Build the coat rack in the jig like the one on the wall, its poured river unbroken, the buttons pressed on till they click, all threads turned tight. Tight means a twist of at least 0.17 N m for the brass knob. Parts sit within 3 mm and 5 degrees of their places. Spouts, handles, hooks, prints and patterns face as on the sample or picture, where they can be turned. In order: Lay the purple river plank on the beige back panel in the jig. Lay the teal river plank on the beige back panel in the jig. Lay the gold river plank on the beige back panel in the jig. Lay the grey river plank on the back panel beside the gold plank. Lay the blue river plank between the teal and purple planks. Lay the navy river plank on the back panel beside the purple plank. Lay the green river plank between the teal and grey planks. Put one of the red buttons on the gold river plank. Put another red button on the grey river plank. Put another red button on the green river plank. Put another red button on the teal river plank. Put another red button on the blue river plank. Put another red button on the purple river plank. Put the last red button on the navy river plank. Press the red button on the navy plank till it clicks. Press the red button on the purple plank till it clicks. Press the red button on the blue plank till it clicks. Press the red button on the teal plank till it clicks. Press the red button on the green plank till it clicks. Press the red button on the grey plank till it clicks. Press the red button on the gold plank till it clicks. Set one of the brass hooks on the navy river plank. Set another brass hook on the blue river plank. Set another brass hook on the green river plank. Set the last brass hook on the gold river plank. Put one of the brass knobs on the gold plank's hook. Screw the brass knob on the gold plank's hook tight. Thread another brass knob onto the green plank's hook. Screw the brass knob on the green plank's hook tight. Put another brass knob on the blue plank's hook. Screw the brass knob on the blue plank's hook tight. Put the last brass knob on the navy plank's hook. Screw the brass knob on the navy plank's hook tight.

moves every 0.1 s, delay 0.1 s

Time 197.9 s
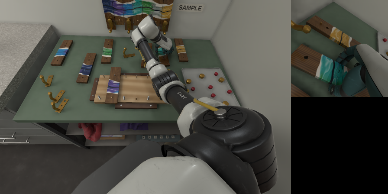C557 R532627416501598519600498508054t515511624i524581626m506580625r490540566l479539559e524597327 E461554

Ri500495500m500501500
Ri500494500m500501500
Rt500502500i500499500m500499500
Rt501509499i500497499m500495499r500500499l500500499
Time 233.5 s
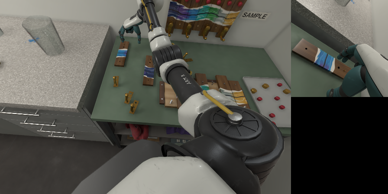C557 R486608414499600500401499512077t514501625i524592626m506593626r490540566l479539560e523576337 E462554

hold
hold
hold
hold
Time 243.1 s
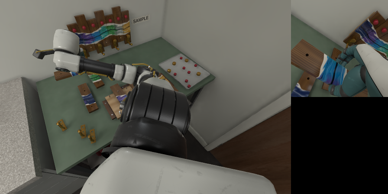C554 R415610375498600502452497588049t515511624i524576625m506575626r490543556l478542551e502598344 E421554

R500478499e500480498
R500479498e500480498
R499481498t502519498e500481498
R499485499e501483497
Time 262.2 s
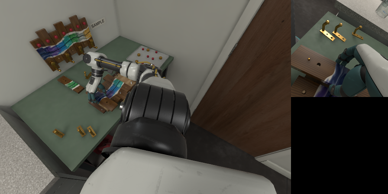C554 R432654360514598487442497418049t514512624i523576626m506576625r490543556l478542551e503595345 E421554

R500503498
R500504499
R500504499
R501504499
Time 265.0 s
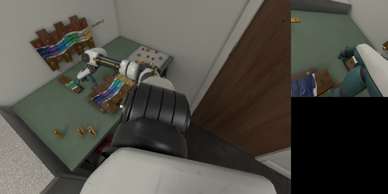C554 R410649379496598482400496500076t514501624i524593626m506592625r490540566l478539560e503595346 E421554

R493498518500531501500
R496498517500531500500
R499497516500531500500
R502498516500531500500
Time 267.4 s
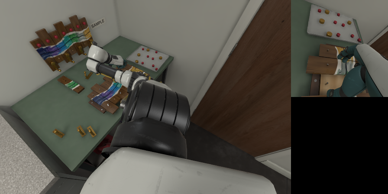C554 R454646419492598517587498550076t514501624i524593626m506592625r490540566l478539560e494601340 E421554

R519497504500513499500
R510498501500507499500
hold
hold
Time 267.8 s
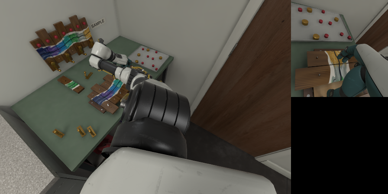C554 R460646421495598519594498535076t514501624i524593626m506592625r490540566l478539560e492599342 E421554

R500498499
hold
hold
B499499503
B498495512
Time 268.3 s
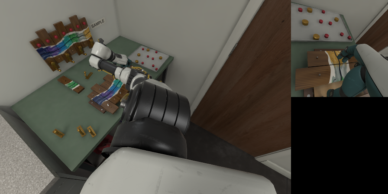C554 R460646422495598519593498536076t514501624i524593626m506592625r490540566l478539560e492599342 E421554

B496490525
B493484537
B491480549
B490476558
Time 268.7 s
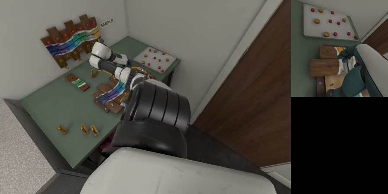C554 R460646422495598519593498536076t514501624i524593626m506592625r490540566l478539560e492599342 E421554

B489472567
B488470572
B488468576
R500498498 B488468575
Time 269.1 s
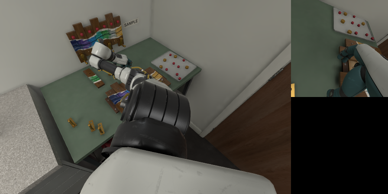C554 R460646422495598519593498536076t514501624i524593626m506592625r490540566l478539560e492599342 E421554

B488469574
B488470572
B489473566
B491476558
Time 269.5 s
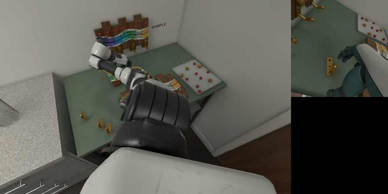C554 R460646421495598519593498536076t514501624i524593626m506592625r490540566l478539560e494599340 E421554

B492480548
B493485537
B496491524
B498496511
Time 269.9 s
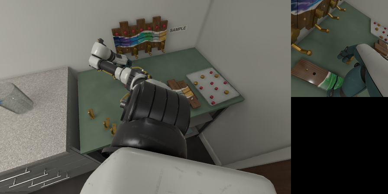C554 R460646421495598518593498536076t514501624i524593626m506592625r490540566l478539560e492599341 E421554

hold
hold
hold
hold
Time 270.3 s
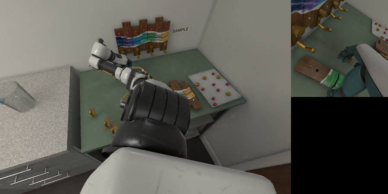C554 R460646421495598519593498536076t514501624i524593626m506592625r490540566l478539560e493599342 E421554

R503504500
R504509499
R506514499500501500500
R507516499
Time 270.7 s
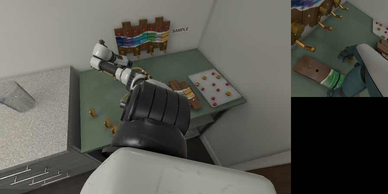C554 R461649421495598518593498536076t514501624i524593626m506592625r490540566l478539560e493599341 E421554

R507515499500501500500
R505510499
R503504499
hold
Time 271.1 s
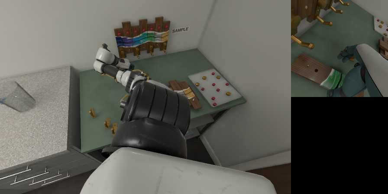C554 R463655422496598518594498535076t514501624i524593626m506592625r490540566l478539560e492601340 E421554

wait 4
R500497498
hold
hold
hold
R501507498t501507501i500496500m500495500
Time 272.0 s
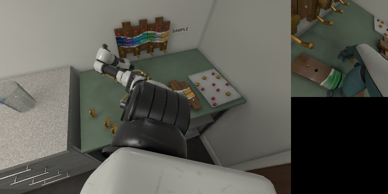C554 R463655422496598518594498534076t514501624i524593626m506592625r490540566l478539560e492601340 E421554

R501516498
R501521497t500506500i500496500m500495500
R501519498i500496500m500495500
R500515498t500503500i500496500m500495500
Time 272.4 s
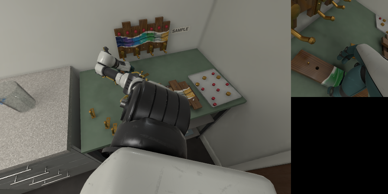C554 R464661422496598518594498534065t515508625i524589626m506588625r490540566l478539560e489602338 E421554

R500509498t500504500i500496500m500495500
Rt500504500i500496500m500495500
Rt500504500i500496500m500495500
R501499498t500504500i500496500m500495500
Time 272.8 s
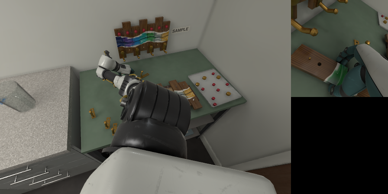C554 R464666422496598518594498535055t515512624i524583626m506581625r490540566l478539560e485603337 E421554

Rt500504500i500495500m500495500
Rt500499500i500495500m500499500
Rt500499500i500499500
Rt500507499i500498499m500497499r500501499l501500499
Rt501515498i499495499m500494499r500500497l501500497
Rt501519497i499492499m500491498
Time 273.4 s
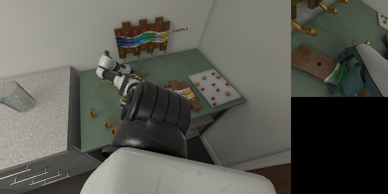C554 R464666422496598518594497535050t515514624i524579625m506579625r490540565l479539558e485603337 E421554

Rr500500497l501500497
Rt501518498i499490499m499490498r500500497
R500495498t501517498r500500497l500500498
R500489498r500500497l500500498
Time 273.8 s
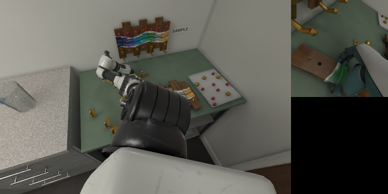C554 R463666421496598518594498535049t515514624i523579625m506579625r490540561l479540555e486603337 E421554

R499482495501497501500t501518497i500491499r500500497l500500498
R494480486501491501500
R490481477500486500500r500501498l500501498
R485485469500480500500
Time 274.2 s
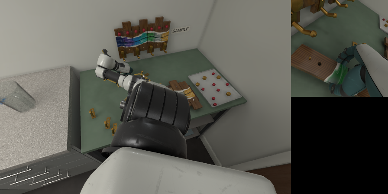C554 R461660417493598518589498545049t515514624i524578625m506578625r490540558l479540553e498604338 E421554

R480489462500475500500
R477492457499472500500r500501499l500501499
R475491456499470500500
R475491456500470500500
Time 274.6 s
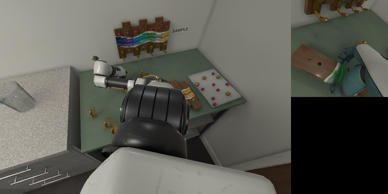C554 R452656400487598514566498575049t515514624i524578625m506578625r490541557l478541552e513605337 E421554

R475492456500470500500r499501499
R475492456500470500500
R475491456500470500500
R475491456500470500500r500502499
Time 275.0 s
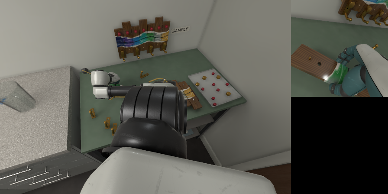C554 R441653382482598508529497596049t515514624i524578625m506578625r490542556l478541551e521607333 E421554

R474492457499470500500
R477493461499473500500
R479493465500476500500
R484494473500482501500
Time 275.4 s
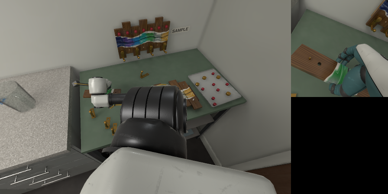C554 R432651366481598500489498599049t515514624i524578625m506578625r490543556l478541551e524611328 E421554

R488495480500487501500
R494497489500493500500
hold
R499499499
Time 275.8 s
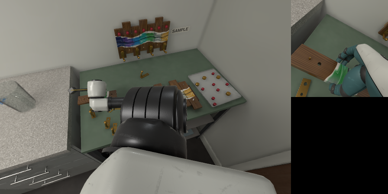C554 R429650361481598498477497597049t515514624i524578625m506578625r490543556l478541551e524613326 E421554

R499499499499500500500
R499499499
hold
hold
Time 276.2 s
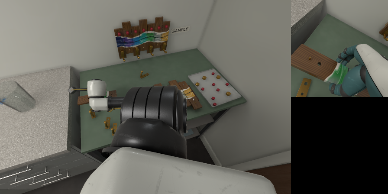C554 R429650360481598497477498597049t515514624i524578625m506578625r490543556l478541551e524612326 E421554

hold
hold
R499499500
R498500500
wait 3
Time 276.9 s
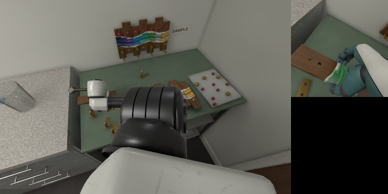C554 R429650361481598497477498597049t515514624i524578625m506578625r490543556l478541551e524613326 E421554

B499499498
B497497492
R500498499 B494494482
B490491471
B486488461
